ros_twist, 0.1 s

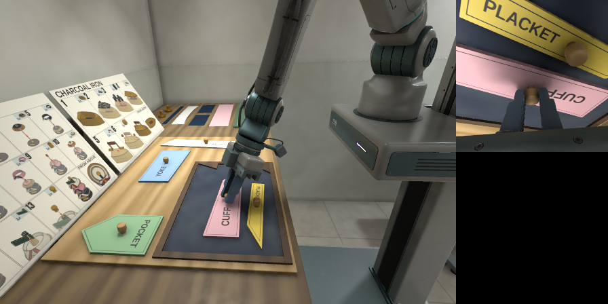R 495 212 34, 37 20 -91, -46 89 0, 17. Base. Camera 444 680 369, 9 -90 -42, -100 -9 -3

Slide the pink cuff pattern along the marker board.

twist: {linear: {x: 0.000, y: 0.000, z: 0.000}, angular: {x: 0.00, y: 0.00, z: 0.00}}
gripper: {position: 0.033}
cmd_vel: {linear: {x: 0.000, y: 0.000}, angular: {z: 0.00}}
